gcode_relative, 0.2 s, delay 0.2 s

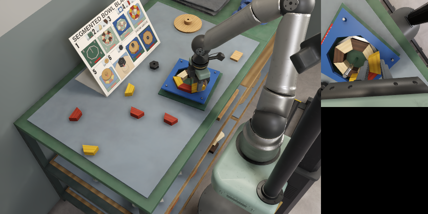R 373 -126 81, -1 0 -100, -80 61 1, 29. Camera -18 739 1162, 34 -50 -80, -84 -55 -1

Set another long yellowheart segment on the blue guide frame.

G91 G1 X-0.4 Y0.9 Z-5.0 A0.0 B0.0 C0.0 S17.7
